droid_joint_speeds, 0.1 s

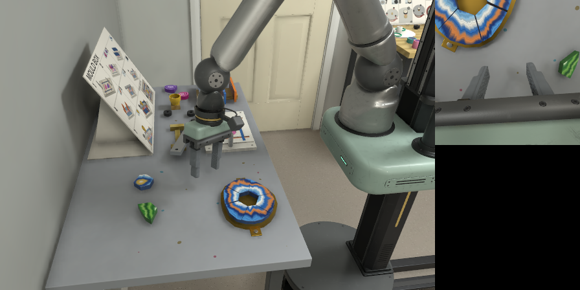R joints -11 28 5 113 10 31 58, 514 155 72, 10 16 -98, 77 61 18, 57. Torso joints 482. Camera 572 840 612, -10 -82 -57, -99 13 0

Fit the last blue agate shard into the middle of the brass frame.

[-0.08, 0.52, -0.26, -0.95, -0.32, 0.47, 0.00, 0.48, 0.000]
